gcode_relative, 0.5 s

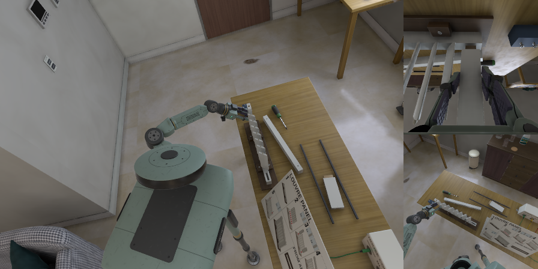R 741 -68 945, 33 -68 -66, 90 44 0, 44. Base. Camera -170 -431 2170, 48 39 -79, 31 -91 -26

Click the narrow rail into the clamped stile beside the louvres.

G91 G1 X0.3 Y0.1 Z-12.0 A0.0 B0.0 C0.0 S34.9
